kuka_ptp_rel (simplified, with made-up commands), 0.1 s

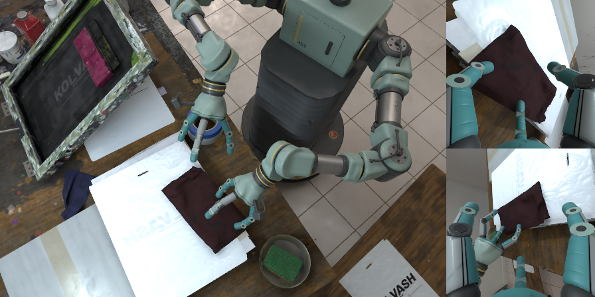R joints 116 24 -98 93 -122 69 36, 648 -16 182, 68 30 -67, -61 -27 -75, 142, tips 0 -82 147, 71 41 147, -71 41 147. L joints 93 31 -81 83 -136 72 17, 726 123 92, 70 -25 -67, 63 -23 74, 100, tips 0 58 146, 50 -29 147, -50 -29 147. Torso joints 197. Camera 901 269 1029, -31 -26 -91, -64 77 0

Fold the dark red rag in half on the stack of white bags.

L: PTP_REL {A1 0.73, A2 0.23, A3 0.06, A4 0.32, A5 0.39, A6 0.67, A7 -0.28}
L: GRIP(92.6)
L: SET_thumb({thumb_x 0.0, thumb_y -7.1, thumb_z 0.0})
L: SET_index({index_x -6.8, index_y 5.6, index_z -0.3})
L: SET_middle({middle_x 6.7, middle_y 5.1, middle_z 0.5})
